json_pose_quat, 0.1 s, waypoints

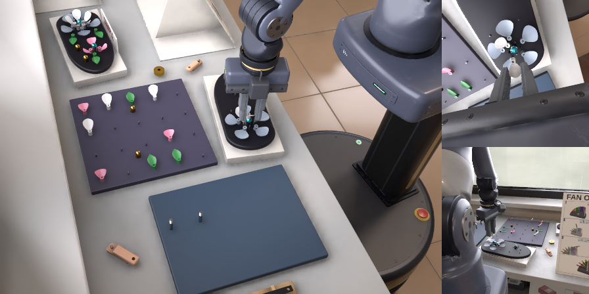R 447 28 91, 2 4 -100, -92 38 0, 19. Base. Camera 863 580 815, -35 -53 -77, -88 47 7
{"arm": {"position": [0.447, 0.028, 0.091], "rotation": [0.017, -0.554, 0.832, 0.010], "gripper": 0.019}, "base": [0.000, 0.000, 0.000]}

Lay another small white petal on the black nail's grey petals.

{"arm": {"position": [0.443, 0.032, 0.089], "rotation": [0.016, -0.601, 0.799, 0.011], "gripper": 0.000}, "base": [0.000, 0.001, 0.000]}
